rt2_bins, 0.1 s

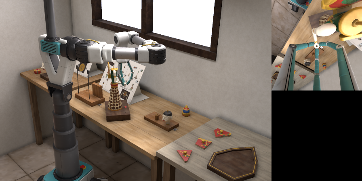R 325 -258 262, 2 -7 -100, 100 -7 3, 18, tips 0 -16 201, 13 8 200, -13 8 199. Base. Camera -1298 -1363 1104, 77 48 -42, 53 -85 0

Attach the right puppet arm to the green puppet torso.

0 128 128 127 128 128 128 250 128 128 128 128 128 128 128 128 128 128 128 128
